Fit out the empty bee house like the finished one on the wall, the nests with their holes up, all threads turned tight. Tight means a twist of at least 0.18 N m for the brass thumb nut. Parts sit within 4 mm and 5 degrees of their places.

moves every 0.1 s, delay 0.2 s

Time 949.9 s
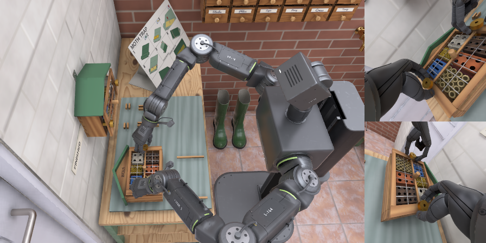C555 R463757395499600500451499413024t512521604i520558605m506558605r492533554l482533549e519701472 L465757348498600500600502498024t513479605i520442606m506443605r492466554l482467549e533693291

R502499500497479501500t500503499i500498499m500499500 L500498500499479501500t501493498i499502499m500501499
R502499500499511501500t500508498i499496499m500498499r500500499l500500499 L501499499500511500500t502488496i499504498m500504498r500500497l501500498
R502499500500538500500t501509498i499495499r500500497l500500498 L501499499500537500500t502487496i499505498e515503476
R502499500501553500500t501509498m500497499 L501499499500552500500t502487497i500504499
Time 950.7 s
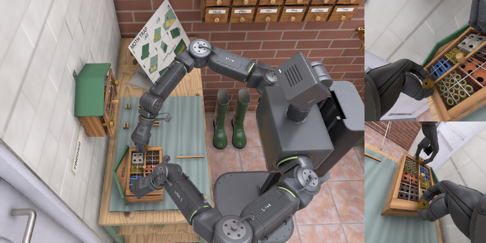C555 R463757395498600500441499419019t512524604i520556605m505555605r492534552l482533547e520696473 L465757348498600500599502486019t513477604i520445605m505445605r492466551l482467547e536692287

R501498500498559501500r500500498l500500498 L498498500501559501500
R500498500499561502500i499493499r500500498e489491462 L499498500502561501500r500499498l500499498
R500498500500565501500e489486449 L500498500502564501500
R500498500501561501500t501505499i499496499m500497499e492480441 L500498501503561500500t499494499i499503500m500502500
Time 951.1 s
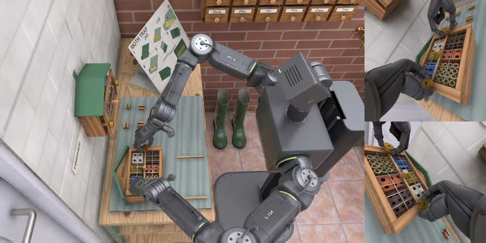C555 R463757395498600499407498464019t512524604i520556605m505556605r492534550l482533545e519692469 L465757348499600500575501434019t513477604i520445605m505445604r491466549l483466545e537697285

R501498500501549501500t500501500i500500499m500501500r500500501e496480447 L500498502504549500500t499500500i500501500m500501500r500501501l500500501
R501498501501533501500t500500499i500502500l500500501e499484461 L501498502503533500500t499501500i500500499m500499500
Rt501500500i500503500m500502500 L502498502502518500500t499502500i500499500m500498500
Rt501499500i500503500m500503500 Lt499502500i500498500m500497500
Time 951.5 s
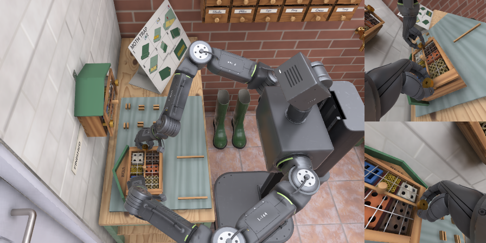C555 R463757395497600501406497534021t511522604i520556605m505556605r492533549l482533545e517685450 L464757348500600502513502401021t514478604i520444605m506445605r492466549l482466544e530708291

hold
L501499501
hold
L501499501500499500500
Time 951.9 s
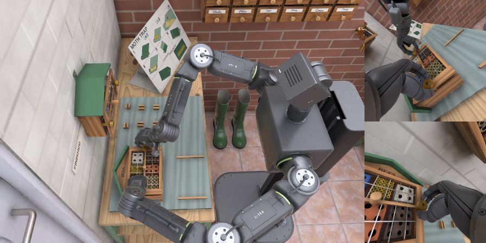C555 R463757395497600502410497544026t512521604i520559605m505559605r492534550l482533545e517684447 L464757348500600503503503400026t513481604i520442605m506442605r492466549l482466544e529709293

R501500500500493500500 L501499501500493500500
R501500500500484500500 L501499500500484500500
R500499501500466500500e505498528 L501499500499466500500
R501499501499449500500 L501499500499448500500i500499500m500499500r500500503l501501502
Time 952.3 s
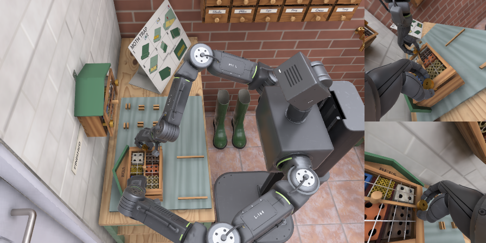C555 R463757395497600502409497540026t512521604i520559605m505559605r492534550l482533545e517684448 L464757348500600503507503400026t513481604i520442605m506442605r492466549l482466545e530708292

R501499502499440500500 L502499500500439501500t500501500l501501503
R502499502499438500500e509507543 L502498502501438501500r500501503l500501503
R501500502499439500500 L503498503502441501500r500500502e507468499
R501499501499441501500t500499500r500500502l500500501 L502498502502443501500i499499500m500499500r500500502l500500501
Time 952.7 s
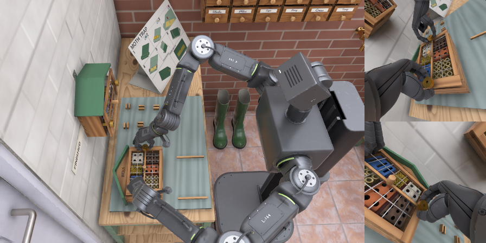C555 R463757395498600500401498487026t512520604i520559605m505559605r492534550l482533545e519684459 L464757347499600500559501419027t513481604i521441605m506441605r492466552l482467547e535703285

R500499500499443501500t501502500i500499500m501499500r500500506l500499505e500532525 L501498501501443502500t500498500i499502500m500501501r500499503l500500502
R499498499498443501500t501505500i500496500m501496500e495557522 L499498500501441502500t500495500i500504500m500504501
R499499500498441501500e492572513 L499498501500439502500
R499499502497446500500t500499500i500496500m500496500 L499497501500445502500t500496500i500499500m500505500
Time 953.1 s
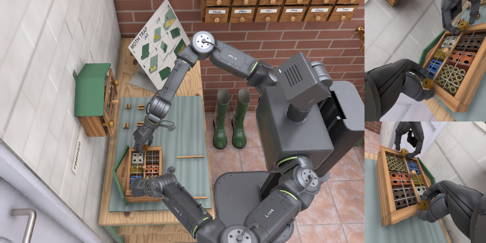C555 R463757394499600500436499423024t512521604i520558605m505557605r492533555l482532549e520693471 L465757348498600500598502479025t513479604i520442605m506442605r492466555l482467549e536693287

R500499502497456500500i500496501m500496501 L500498500499457502500t500499500i499500500m500501499
R501499501497481500500t499506499i499499500m500499500r500500499l500501499 L500499500499482501500t502493498i499503499m500503498r500500499
R502500500499511500500t500511498i499497499m499498499r500500498l501501498 L501499499499512500500t502488497i499506499m500504498r500500497l501500498e504501494
R502500501500537500500t500512497i499497498m499498498r500500497e507473511 L501499500500536500500t502487497m499505499
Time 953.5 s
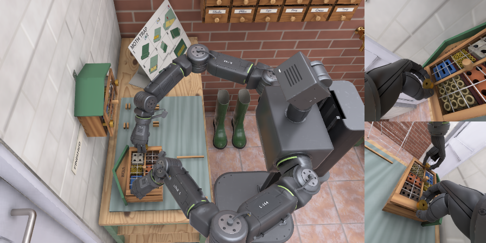C555 R463757395499600497481497402021t513521605i520555606m506554606r492534556l482533550e518709471 L464757348497600499596503529022t512479605i519444605m506445605r492466556l482467550e531692295

R502499500500551500500t501508498l501500498 L501499499500550500500t501487497i500504499m499505499
R502499500499557500500t502510498i499494498m500495498r500500497l500500498 L500499499500557500500t500490497r500500498l501500498
R502499499499558501500t502510498i499493499l500500498 L500499499501559500500t500492498i500504499m500504498r500500498
R501499500499559501500t502512497i499493498m500494498r500500498l500500498 L499499500501559500500t500491498i499505499m501505498r500500498l500500498
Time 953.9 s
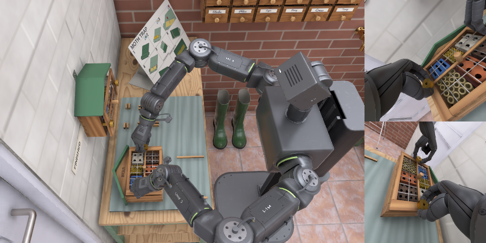C555 R463757395498600499438498422019t512523604i520556605m505555605r492533552l483533547e520698474 L465757348498600500598502482019t513477604i520445605m505445605r492466553l483467547e536693288

R501498500499560501500r500500498l500500498 L499498500502559501500t500489498m501506498r500500498l500500498
R501498500499561501500r500500498 L499498500502559501500t499489497r500500498
R500499500500563502500r500500498l500501498e489490454 L500498500502561501500r500500498l500499498e483535511
R501499500500562501500t502509498i499495499m500496499l500500499e491482443 L500499501502562500500t499491498i500504499m500504499
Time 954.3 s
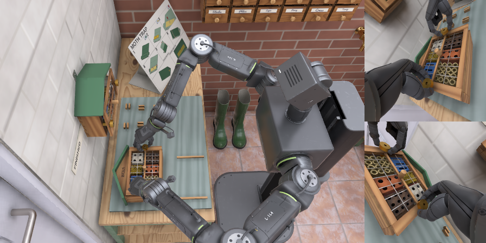C555 R463757395498600499403498477019t512524604i520555605m505554605r492533550l482533545e519691466 L464757348499600501566501425020t514477605i520445605m506446605r492466550l482467545e537700284

R501498500501551501500t501503500i500498500m500499500r500500501e495479446 L501498502503552500500t499497500i500502500m500501500r500500501l500500501
R501498500501534501500t499500500i500501500m500501500l500500501 L501498502503534500500t499501500i499500500m500499500
R501499501501503501500t500499500i500502500m500502500l500500501 L501499501502503500500t499502500i499499500
R501499501500474500500t501499500i500503500m500502500e504497519 L502499501500473500500t499502500i500498500m500498500
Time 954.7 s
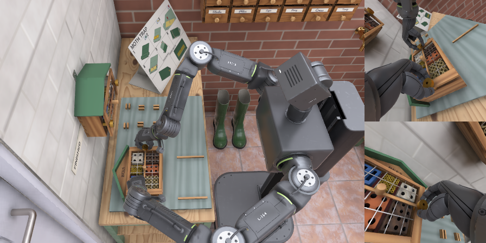C555 R463757395497600501406497535021t511522605i521555605m505555605r492533550l482533544e517686451 L464757348499600503513503401021t514478605i520444606m506445605r492466550l482467545e531708291

R501499502500452500500t501499500i500503500m500503500 L502499501499451500500t500502500i500498500m500497500
R502499501500440500500t501499500 L502499501500440500500t500503500i500498500e520465482
R502499501500437500500t500499499 L502498502501438501500
R501499501500438500500m500501500r500500501l500500501e508509535 L503499502502439501500m500498500r500500502l500500501e508467500
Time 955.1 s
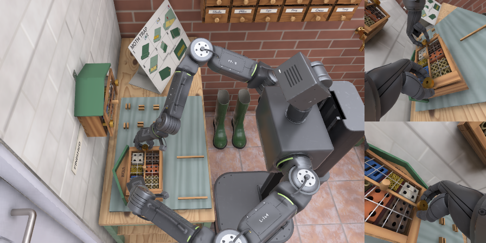C555 R463757395497600500400497496026t512520605i521559605m505558605r492533550l482534545e518685460 L464757348499600500552501414027t513481605i520441606m506442605r492466550l482467545e535702285

R500499501499440500500t501499500i500501500m500501500r500500503l500500502 L503498502502441501500r500500503
R499498500498442501500m500501500l500500503 L501498501502442501500t499500500l500500501
R499498499498443501500t501502500i499498500m500498500r499500504l500499504e496552520 L499497501501442502500t499495500i500504500m500503500r500500503l500500504
R499498500498439501500t500505500i499496500m500496500 L499497501500438502500t501493500i500506500m500505500
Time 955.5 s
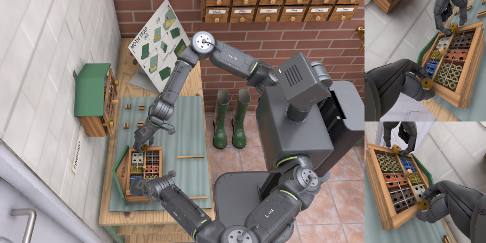C555 R464757395499600500426499433028t512519604i521560605m505559605r492533553l482533547e521689470 L465757348499600500594501466030t512482605i520440606m506440605r492466553l482467546e537693286

R500499502498437500500t500505500i500496500m500496500 L499497502499437502500t503492500i500506500m500505500
R501499502496446499500t499500500i500496500m500496500 L500498503499446502500t506493500i500502500e476491540
R502499501496463499500t500501499i500498500m500498500 L500498503500464501500t509492499i500503499m499501499e483488533
R502499500498496500500t500505499 L501498501500495501500t504490497i499505498m499502498r500500498l500500498
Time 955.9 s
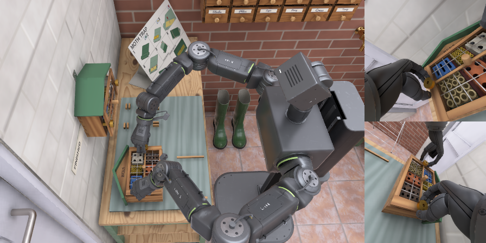C555 R463757395499600499483499401022t513521605i520556605m505555605r491533555l482533550e518707470 L464757348497600499595503531021t509478605i520444606m506445605r492466555l482467550e530691296

R502499500500526500500t501511498i499496499m500497499r500501498l501501498 L501499500500525500500t505486496i499506498m500504498l501500498
R502499500500547500500t501513497i499495498m500496498r500500497e510468518 L501498500500546500500r500500497
R502499500499556500500m500495498 L500498500500556500500t503487497l501500498
R502499500499558501500t502512497i499494498m500494498r500500498l500500498e507452499 L500499501500559500500t502488497m500503499r500500498
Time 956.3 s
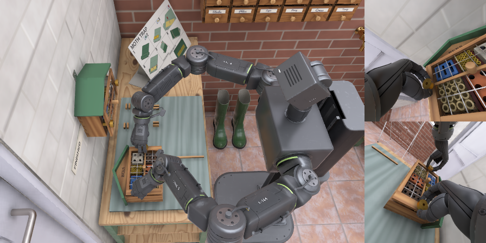C555 R463757395500600498478498402020t512523604i520556605m505555605r491534554l482533549e518708470 L465757348497600499596503527019t510477604i519446605m505446604r492466553l482467548e530689297

R502499500499558500500i499494499r500500498e503467492 L500499501500560500500r500500498l500500498
R502498500498559501500r500500498l500500498 L500499501501559501500r500500498l500500498
R501498500498559501500r500500498l501501498 L500498501501558501500e502533488
R501498500499560502500 L500498501501559502500t502489497r500500498l500500498e494547495
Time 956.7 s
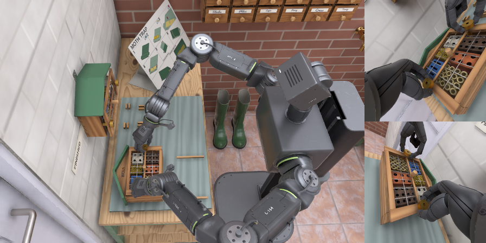C555 R463757395499600499418499442019t511524604i520555605m505555605r491533551l482533546e520692471 L465757348499600500589501454019t509477604i520445605m505446604r492467550l483467546e537692286

R501498500500563501500t503511497i499493498r500501498l500501498e488492456 L500498501502562501500
R501499500500565501500t503509498i499495499m500495498r500500498e490484443 L501498501502565501500t501491498i500505499
R501498500501556501500t501504499i500498499m500498499r500499500l500499500e494481443 L502498502503556501500t500497500i500502500m500501500l500500501
R501498501501541501500t499500500i500501500m500501500r500500501l500500501e498481452 L502498502503542501500t499501500i499500500m500499500r500500501
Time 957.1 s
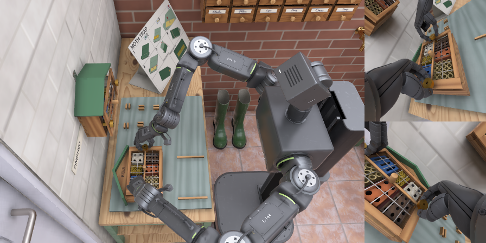C555 R463757395498600500400498508019t512523604i520555605m505554605r492534549l482535544e517689459 L464757348500600501540501409019t511477604i520444606m505446604r492467549l482467544e534706286

R501498501501525501500t500499500i500502500m500502500 L502498502502525501500t499502500i499499500m500499500
Rt501499500i500503500m500502500r500500501 Lt499502500i500499500m500498500
Rt501499500i500503500m500503500 Lt500502500i500498500m500497500
Rt501498500i500503500m500503500 Lt500503500i500497500m500497500
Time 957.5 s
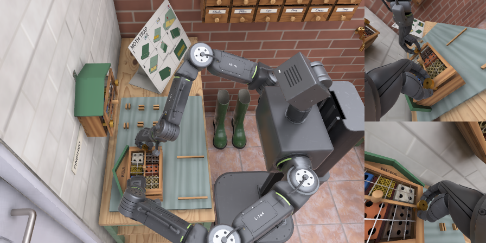C555 R463757395497600501410497543023t511521604i520557605m505556605r492534550l482535545e517684448 L464757348500600504504504400023t510479605i519443606m505444605r492467549l482467545e530710292

Rt500498500
Rm500502500l501499500 Lt501501499r500500503l500500501
R501499501500496500500t500499500r500500502l500500501 L501500501499496500500t502500500m500499501l500501502
R501499501500489500500t501500500l500500501 L502500500499489500500t502500500
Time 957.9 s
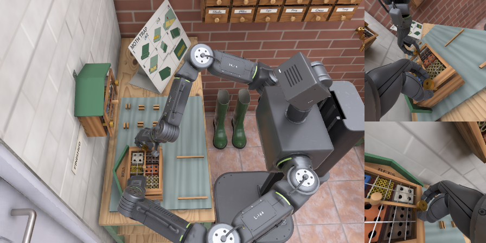C555 R463757395497600502410496544028t511519604i520560605m505559605r492533550l482534545e517684447 L464757348500600504503504400028t510482604i519440606m505442605r492467550l482467545e530710292

R501499501500475500500t501500500l500500501 L502500500499475499500m500499500r499500502l501501502
R501499501500457500500r500500502l500500501e506499534 L501499500499457500500t501500500l500500501
R502500501500443500500l500500501 L501499500499443500500r500500502l500500501
R502499501500437500500r500500502l500500501 L502498501500437501500l500500501
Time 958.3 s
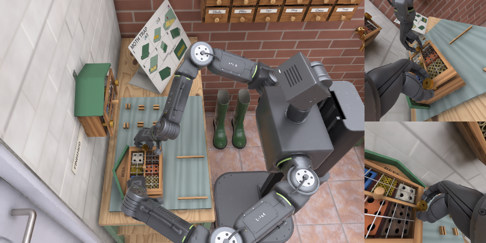C555 R463757395497600501402497522029t512519604i520560605m505560605r492533552l482534546e518683453 L464757348500600502527502404029t512482604i519440606m505440605r492467553l482468548e533708288

R502499501499436500500l500500501e508509540 L503498502501437501500l500500501e511463495
R501499501499439500500r500501502l501499503 L503498503502441501500r500499501l500500501e503474502
R500499501498442500500 L501498502502443501500
R498498499498443501500t500505500i500495500m500495500e496548524 L500498501501442502500t500495500i500507499m500504500l500499501
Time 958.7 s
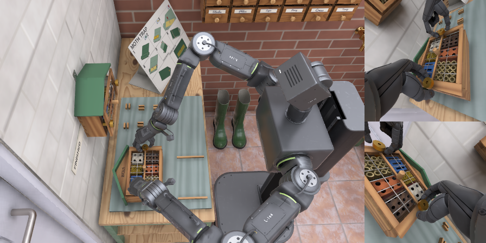C555 R464757395498600500408499461029t512519604i520560605m505560605r492533554l482534548e520684464 L464757348499600500578501438029t512481604i519440606m505440605r492467555l482468549e537700284

R498498499498441501500e493569519 L499498500501440502500
R499498501498443501500t500505500i500495500m500495500 L499498500500442502500i500506499m500504500
R500499503497452500500t500502500i500499500m501500500 L499498500500451502500t500496500i500500499m500504500
R501499501497470500500t500506498i499499499m500499499r500500499 Lt502496499i500502500m500501500
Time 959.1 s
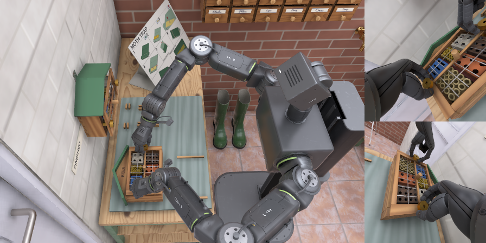C555 R463757394499600500458499409022t513521605i520555605m505555605r492534556l482533550e519702472 L465757348498600500600502506022t512478605i520444605m505444605r492466555l482467550e533695290

R502499500498500500500t500509497i499495498m500497498r500500497l500500498 L501499500500500501500t503491498i500503500m500502499r500500498l501500499e499497503
R502499500499527500500t500511497i499494498m500496498 L501499500499527500500t503486496i499506499m500504498l501500498
R502499500500546500500t500509498m500497499l500500498 L501499500500546500500r500500497
R502499500500555500500t501510498m500496499r500500498l500500498 L501499500500555500500t503486497i499507498m500505499l500500498
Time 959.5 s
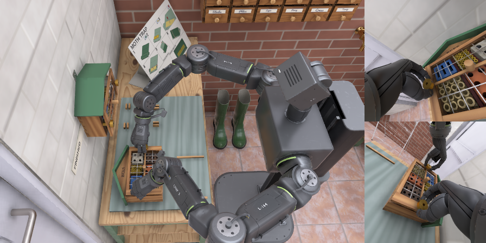C555 R463757395499600498470497405020t513523604i520555605m505555604r492534553l482533548e519706473 L464757348497600500598503519020t511478604i520446605m505446605r492466554l482467549e532694292

R502498500499559501500t502510498i499494499r500500498 L500499500501559500500t501491498i500506498m500503499r500500498l500500498
R502498500499561501500r500500498l500500498e499467482 L500499500501561500500t501490498i499507498m500504499r500500498l500500498
R501498500499562501500r500500498 L500498500501562501500t501489497i499508498m500505498r500500498l500500498
R500498500499563501500 L500498500501562501500t501488497r500500498
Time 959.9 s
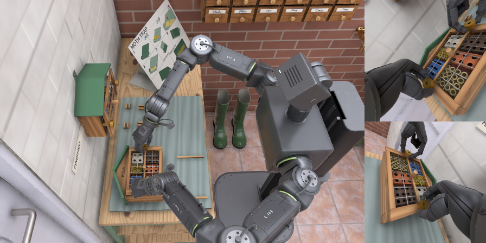C555 R463757395498600500419498442019t512524604i520556605m505555605r492534551l482533546e520694472 L465757348499600500590501456020t511477604i520445605m505445605r492466551l482467546e537697285

R500498500499564502500m500495498r500500498l500501498e489488455 L500498501502563501500r500500498l500499498
R501499500500564502500t502508498i499495499m500496499l500500499e490484444 L501498501502564501500t500490497i499507498l500500499
R501499500501554501500t501504499i500498499m500499499r500500499e494480443 L501498502503555501500t500496499i499503499m500502499
R501498501501539501500t500501500i500501500m500501500r500500501l500500501 L502498502503540500500t499501500i499500500m500499500r500500501l500500501
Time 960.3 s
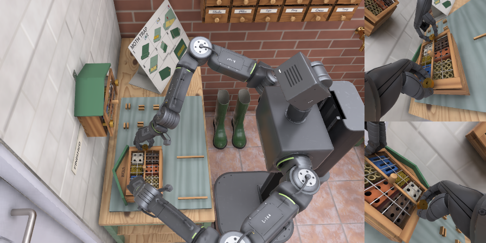C555 R463757395498600500400498509019t512523604i520555605m505555604r492534549l482534544e517689459 L464757348500600501540501408019t512477604i520444606m506446605r492466549l482466544e534706286

R501498501501509501500t500499500i500502500m500502500l500500501e501490484 L502499501501509500500t499501500i500499500l500500501
R501499501501479500500i500503500m500502500 L502499501500479500500t499502500i500499500m500498500
R502499501500455500500t501499499i500503500m500503500 L502499501499454500500t500502500i500498500m500497500e520481477
R502499501500442500500t501499499i500503500 L502499501499441500500t500503500i500497500m500497500
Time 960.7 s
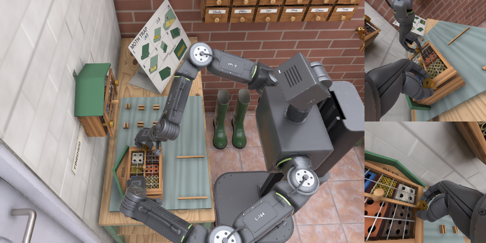C555 R463757395497600501406496534023t511521605i520556605m505556604r492534550l482534545e517685450 L464757348500600503514503401023t512479604i520443606m506444605r492466550l482467545e531709291

R502499501500437500500t500499500e509507544 L502499501500437500500
R501500502500437499500r500500501l500500501 L503499502501438501500
R501499501499438500500m500501500r500500503l501499502 L502498502502440501500m500499500r500500502l500501502e501478504
R499499501498441501500t500499500r500500503l501499503 L501498502502441502500t501500500l501501502
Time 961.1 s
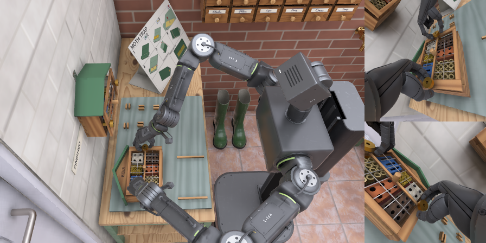C555 R463757395498600500404498472027t512519604i520560605m505559604r492534550l482534545e519685462 L464757348499600500570500429028t512481604i520440606m506441605r492466550l482467545e536701284

R498498500498442501500t501502500i500499500m500499501r500500504l500500504e496552521 L500498501501441502500t501497500i500504499m500502500r499500505l500500504
R498498500498439501500t501505500i500496500m500496501l500500503 L499497500500438502500t501495500i500507499m500504500
R500499501498436500500 L499498500500436502500t501495500i500506500m500504500e474491538
R501499501497445500500t500499500i500496500m500495500 L500498500499445502500t500496500i500504500m500504500r500500501
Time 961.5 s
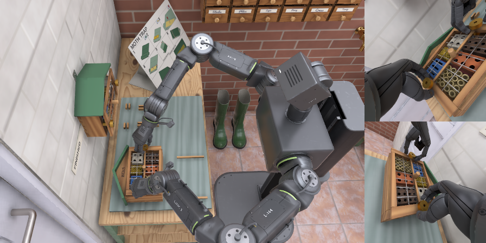C555 R463757394499600500442499418027t512520604i520559605m505559605r492533554l482533549e520693471 L465757348499600500599501488026t512480604i520442605m506442605r492466554l482467549e536695287

R502499500496461500500m500496500 L500498500499461502500t501498499i499500500m499500500
R503499499498492500500t500505499i499498500m500498499l500500499 L501498500499493501500t502492498i499501499m499501499r500500499l501500499e496497508
R502499500500523500500t500511498i499497499m500497498r500500498l500500498 L501499500500523500500t503487497i499504499m500503499r500500497l501500498
R502499501501546500500t501514497i499495499m500495498l501500498 L501498500500545499500t503486497m500504499
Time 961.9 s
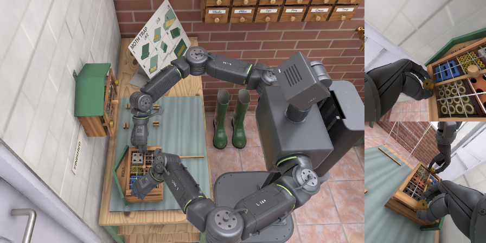C555 R463757395500600497495497400022t513520604i520556605m505554606r492534555l482533550e517709469 L464757348497600499591503542022t511480604i519445605m505445605r491466555l482467550e529692297

R502498500500556501500t501511498i500496499m500495498r500500497l501500498e510458512 L501498499500555500500i500505499m500504499r500500498l501500498e521506469
R502498500499559501500t502510497i499495498m500493497l501500498 L500499499500559500500t501487497i500507498m500505498r500500498l500500498
R502499500498558501500r500500498l500500498e503464492 L500499500500559500500r500500498
R502499500498559501500m499494498r500500498l500500498 L500499500501559500500i499507498r500500498l500500498
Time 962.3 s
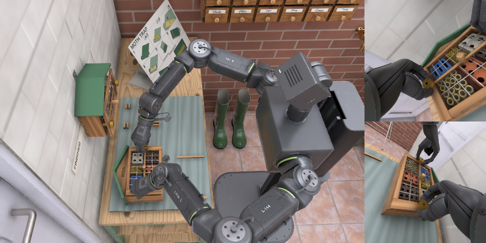C555 R463757395499600500449499414020t512523604i520556605m506555605r492534553l483533548e519702473 L465757348498600500600502496020t513477604i520445605m505446605r492466552l483467547e533693290

R501498500498560501500r500500498l500500498 L500499500501559501500t499488497r500500498
R501498500499561502500 L500498500502561501500
R501498500500564502500t503510498r500500498l500501498e489490457 L500498500502564501500r500499498l500499498
R501498500500566501500t502508498m500495498e490482442 L500498501503566500500t499491498i499506499m500504499
